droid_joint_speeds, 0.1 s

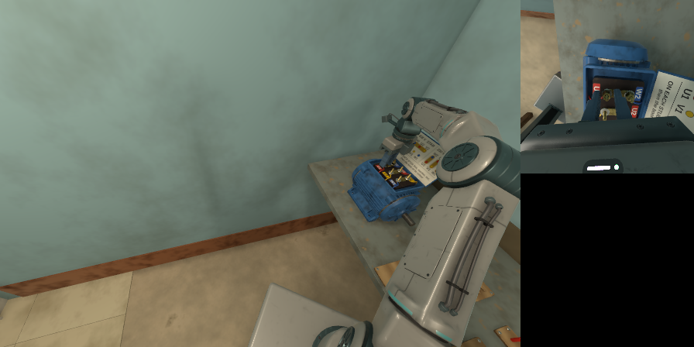R joints 18 51 27 60 -22 73 -39, 712 -52 208, 0 0 -100, 73 -69 0, 22. Torso joints 545. Base. Camera -3 180 749, 64 26 -73, 38 -92 0

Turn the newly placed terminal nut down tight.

[0.30, 0.11, 0.62, 0.03, -0.49, 0.10, -2.00, 0.80, -0.007, 0.000, 0.000, 0.00]
